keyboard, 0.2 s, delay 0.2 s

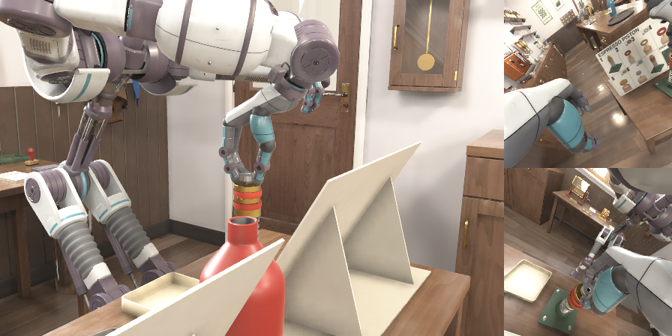R -5 197 898, 0 100 0, -78 0 62, 21, tips 21 36 153, 34 77 154, 8 78 154. L 106 101 1275, 0 100 0, -84 0 54, 57, tips 21 -20 153, 30 -96 155, 6 -97 155. Base. Camera 408, 0 20 98, 100 -1 0

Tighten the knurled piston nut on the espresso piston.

R> s1 e24 x15
